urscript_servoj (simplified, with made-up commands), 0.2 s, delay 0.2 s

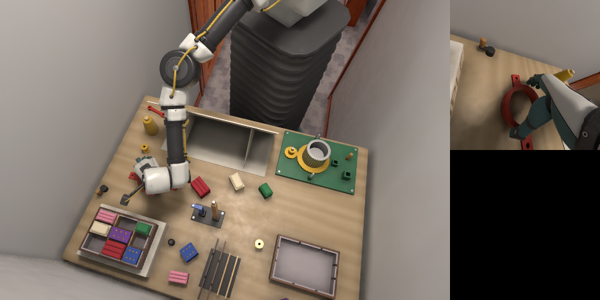R joints -25 61 52 62 -83 150, -13 -715 32, 0 1 -100, -100 7 0, 96, tips 15 -13 121, 21 110 120, 4 114 120, -12 115 118, -28 112 97. Torso joints 447. Base. Camera 418 -744 953, -32 30 -90, 69 72 -1
servoj([-0.4450, 1.0580, 0.9069, 1.0812, -1.4546, 2.6197])
rq_move(0)
set_thumb([0.015, -0.013, 0.121])
set_index([0.021, 0.110, 0.120])
set_middle([0.004, 0.114, 0.120])
set_ring([-0.012, 0.115, 0.118])
set_little([-0.028, 0.112, 0.097])
set_torso([0.447])
set_base([0.000, 0.000, 0.0000])

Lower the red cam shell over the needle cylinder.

servoj([-0.3820, 1.0226, 0.8485, 1.0204, -1.4555, 2.5887])
set_thumb([0.015, 0.000, 0.124])
set_index([0.021, 0.104, 0.123])
set_middle([0.004, 0.109, 0.121])
set_ring([-0.012, 0.113, 0.118])
set_little([-0.028, 0.110, 0.098])
